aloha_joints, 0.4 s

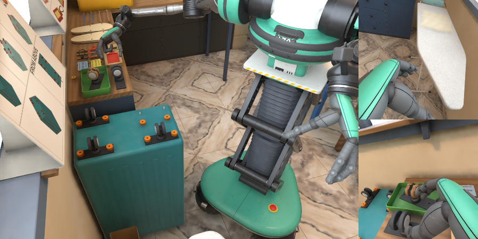R joints -38 51 59 53 122 -68 -26, 219 -714 904, 49 57 -65, 76 -65 1, 67, tips 15 6 124, 24 87 126, 6 88 126, -10 40 66, -21 39 59. L joints 70 65 -57 135 -136 97 -34, 483 211 1109, 59 -40 -70, -36 -91 21, 96, tips 15 12 123, 21 -106 124, 4 -106 125, -13 -107 122, -28 -104 102. Torso joints 298. Base. Camera 944 232 1568, -58 -45 -68, -60 80 -2
[1.224, 1.143, -1.000, 2.360, -2.375, 1.686, -0.600, 1.00, 0.015, 0.012, 0.123, 0.021, -0.106, 0.124, 0.004, -0.106, 0.125, -0.013, -0.107, 0.122, -0.028, -0.104, 0.102, -0.670, 0.881, 1.035, 0.932, 2.129, -1.194, -0.450, 0.70, 0.015, 0.006, 0.124, 0.024, 0.087, 0.126, 0.006, 0.088, 0.126, -0.010, 0.040, 0.066, -0.021, 0.039, 0.059, 0.298, 0.000, 0.000, 0.000]

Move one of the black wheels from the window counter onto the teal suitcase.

[1.225, 1.143, -0.999, 2.360, -2.375, 1.686, -0.601, 1.00, 0.015, 0.012, 0.123, 0.021, -0.106, 0.124, 0.004, -0.106, 0.125, -0.013, -0.107, 0.122, -0.028, -0.104, 0.102, -0.667, 0.876, 1.040, 0.910, 2.136, -1.240, -0.481, 0.70, 0.015, 0.006, 0.124, 0.024, 0.088, 0.126, 0.006, 0.088, 0.126, -0.010, 0.041, 0.065, -0.021, 0.039, 0.059, 0.298, 0.000, 0.000, 0.000]
